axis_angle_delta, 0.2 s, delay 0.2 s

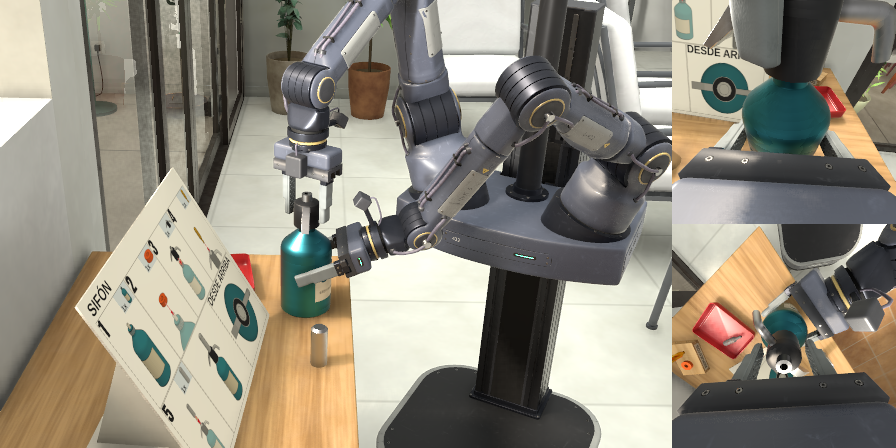R 439 -269 193, 0 0 -100, 6 100 0, 60. L 442 -274 83, 47 -80 -37, -86 -50 0, 89. Base. Camera 1546 359 773, -80 -41 -43, -47 88 3

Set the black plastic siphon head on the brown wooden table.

right position: 0.0 0.0 0.0; gripper: 3.4
left position: 0.0 0.0 -0.3; rotation: 0.80 -0.51 -0.32 0.1; gripper: 7.8
base: 0.0 0.0 0.0
